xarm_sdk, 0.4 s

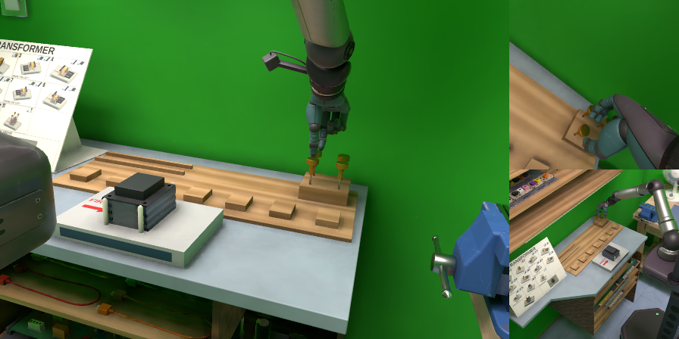R 709 -208 121, 0 0 -100, 100 5 0, 37, tips 15 21 125, 23 73 125, 6 73 125, -10 41 66, -22 39 60. Base. Camera -103 -341 361, 89 29 -34, 33 -94 6
arm.set_servo_cartesian([709.2, -207.8, 121.3, 180.0, 0.1, 93.0])
arm.set_gripper_position(325)
arm.move_thumb(15.0, 21.2, 124.6)
arm.move_index(23.3, 72.8, 125.3)
arm.move_middle(6.4, 72.9, 125.1)
arm.move_ring(-10.0, 40.6, 65.9)
arm.move_little(-21.7, 39.1, 59.7)
base.move(0.0, 0.0, 0.0)

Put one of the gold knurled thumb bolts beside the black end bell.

arm.set_servo_cartesian([709.3, -205.7, 97.2, 180.0, 0.1, 93.5])
arm.move_thumb(15.0, 21.0, 124.6)
arm.move_index(22.9, 72.6, 125.4)
arm.move_middle(6.4, 73.3, 125.3)
arm.move_ring(-10.0, 40.6, 66.6)
arm.move_little(-21.4, 39.1, 60.2)
base.move(0.2, 0.0, 0.0)
